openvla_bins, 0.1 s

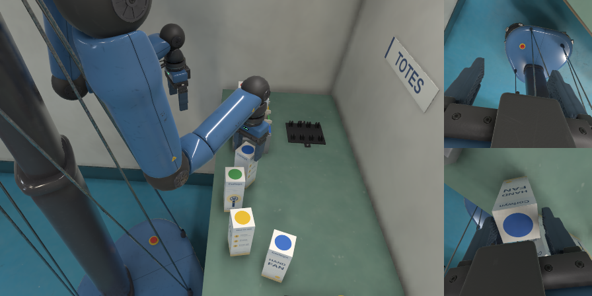R 82 7 929, -3 71 70, 76 47 -45, 68. L -155 -174 1036, -3 71 70, 44 64 -63, 94. Base. Camera 806, 3 -71 -70

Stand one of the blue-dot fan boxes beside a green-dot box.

128 129 129 128 128 128 168 128 128 128 128 128 128 255 128 128 128
